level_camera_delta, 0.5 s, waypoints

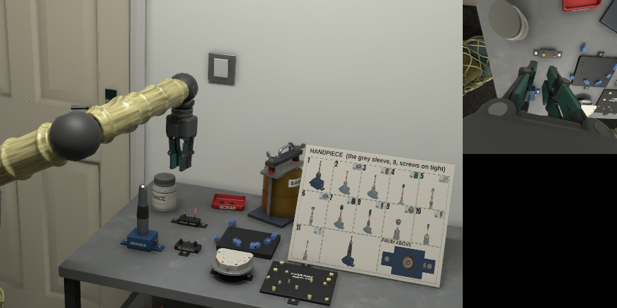R -117 691 1832, 0 100 -1, 88 0 -47, 21. Base. Camera 896, 2 34 94, 100 -5 0

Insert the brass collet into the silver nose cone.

R512587523501442501500 B500500500
